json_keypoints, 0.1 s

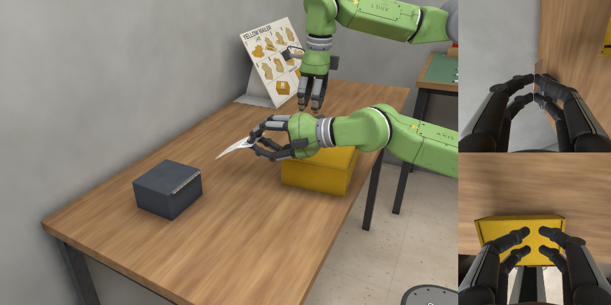R 555 -35 159, 7 0 -100, 5 -100 0, 13, tips 18 -15 146, 18 14 147, -18 15 146, -18 -15 147. L 610 181 146, 95 -2 -30, -30 1 -95, 0, tips 18 4 146, 18 -7 146, -18 -7 146, -18 4 146. Base. Camera 308 828 512, 44 -76 -48, -88 -48 -5
{"right": {"points": [546.7, -35.1, 278.9, 554.2, -18.5, 159.2, 555.8, -51.5, 159.3], "thumb": [18.4, -14.6, 146.2], "index": [18.4, 14.5, 146.7], "middle": [-18.4, 14.5, 146.3], "ring": [-18.4, -14.7, 146.5]}, "left": {"points": [495.2, 184.0, 182.3, 606.6, 181.4, 136.5, 612.6, 181.1, 155.6], "thumb": [18.3, 4.1, 146.3], "index": [18.4, -6.8, 146.3], "middle": [-18.4, -7.0, 145.7], "ring": [-18.4, 4.1, 145.9]}, "base": [0.0, 0.0, 0.000]}

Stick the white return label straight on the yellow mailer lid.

{"right": {"points": [546.6, -35.2, 279.1, 554.2, -18.4, 159.3, 555.7, -51.6, 159.4], "thumb": [18.4, -14.6, 146.1], "index": [18.4, 14.6, 146.6], "middle": [-18.4, 14.9, 146.4], "ring": [-18.4, -15.4, 146.4]}, "left": {"points": [462.0, 135.0, 185.4, 572.6, 133.0, 137.6, 578.9, 133.0, 156.6], "thumb": [18.3, -9.5, 139.0], "index": [18.4, 13.5, 135.6], "middle": [-18.4, 11.0, 136.3], "ring": [-18.4, -14.5, 136.2]}, "base": [0.0, 0.1, 0.000]}
